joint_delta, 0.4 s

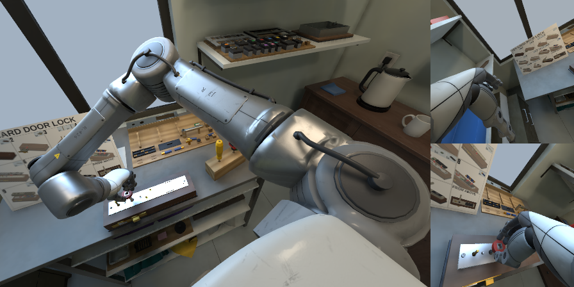R joints 97 18 -102 92 -107 91 -35, 532 12 121, 1 -1 -100, 66 -75 2, 25, tips 15 30 134, 26 71 135, 7 70 135, -11 47 60. L joints -16 86 59 129 95 -95 33, 405 514 466, 0 0 -100, -100 0 0, 104, tips 9 10 133, 25 -112 135, 7 -113 135, -11 -113 131. Torso joints 723. Base. Head -39 46. Camera 117 -47 663, 54 -44 -72, -63 -78 0

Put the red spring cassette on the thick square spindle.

R487493487499477483494485t499516496i498492498m500494497r500500500 B500500500
